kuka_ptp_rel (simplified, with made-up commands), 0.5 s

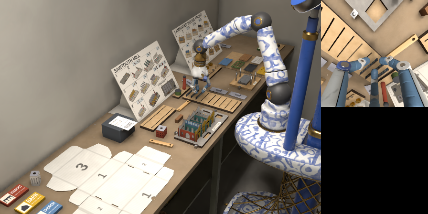R joints 41 29 44 107 -25 54 0, 494 -48 68, 0 0 -100, 97 26 0, 27, tips 0 -21 146, 19 11 147, -19 11 146. Torso joints 515. Base. Camera -367 1712 1180, 45 -72 -53, -85 -53 -1

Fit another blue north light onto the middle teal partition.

PTP_REL {A1 1.52, A2 5.02, A3 -3.97, A4 -5.00, A5 -0.94, A6 -0.50, A7 6.65}
GRIP(27.1)
